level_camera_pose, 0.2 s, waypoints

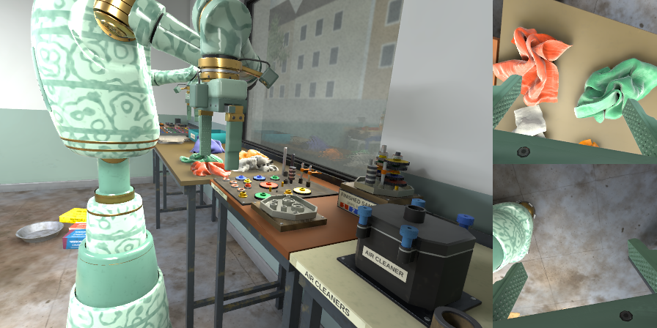R -45 86 456, 0 100 0, 47 0 -89, 110. L -263 83 1369, 0 100 0, -47 0 88, 110. Base. Camera 338, 1 21 98, 100 -6 0
R489522364500600500547500411110 L434521592500600500453500588110 B500500500

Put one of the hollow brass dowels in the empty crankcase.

B515478433
